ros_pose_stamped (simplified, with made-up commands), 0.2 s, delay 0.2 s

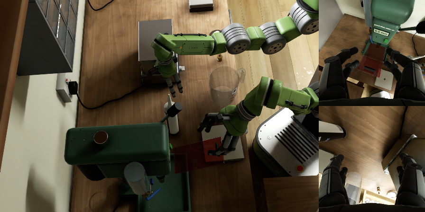R 646 -407 168, 1 1 -100, -7 -100 -1, 126, tips 18 -74 147, 18 74 147, -18 74 147, -18 -74 147. L 768 12 474, 63 -19 -75, -28 -96 0, 65, tips 18 41 147, 18 -40 147, -18 -40 147, -18 40 147. Camera 1096 361 1627, -21 -42 -88, -80 59 -9
right_pose: {position: {x: 0.6457, y: -0.4067, z: 0.1682}, orientation: {x: -0.999, y: 0.033, z: -0.003, w: 0.005}}
right_gripper: {position: 0.1261}
right_thumb: {thumb_x: 0.0184, thumb_y: -0.0738, thumb_z: 0.1467}
right_index: {index_x: 0.0184, index_y: 0.0736, index_z: 0.1467}
right_middle: {middle_x: -0.0184, middle_y: 0.0736, middle_z: 0.1467}
right_ring: {ring_x: -0.0184, ring_y: -0.0736, ring_z: 0.1467}
left_pose: {position: {x: 0.7684, y: 0.0117, z: 0.4742}, orientation: {x: 0.926, y: -0.132, z: 0.349, w: 0.052}}
left_gripper: {position: 0.0649}
left_thumb: {thumb_x: 0.0184, thumb_y: 0.0407, thumb_z: 0.1470}
left_index: {index_x: 0.0184, index_y: -0.0402, index_z: 0.1468}
left_middle: {middle_x: -0.0184, middle_y: -0.0402, middle_z: 0.1468}
left_ring: {ring_x: -0.0184, ring_y: 0.0402, ring_z: 0.1467}

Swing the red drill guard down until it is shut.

right_pose: {position: {x: 0.6457, y: -0.4068, z: 0.1680}, orientation: {x: -0.999, y: 0.033, z: -0.004, w: 0.004}}
left_pose: {position: {x: 0.7743, y: 0.0113, z: 0.4520}, orientation: {x: 0.933, y: -0.132, z: 0.332, w: 0.050}}
left_gripper: {position: 0.0528}
left_thumb: {thumb_x: 0.0184, thumb_y: 0.0320, thumb_z: 0.1455}
left_index: {index_x: 0.0184, index_y: -0.0281, index_z: 0.1448}
left_middle: {middle_x: -0.0184, middle_y: -0.0281, middle_z: 0.1447}
left_ring: {ring_x: -0.0184, ring_y: 0.0281, ring_z: 0.1447}
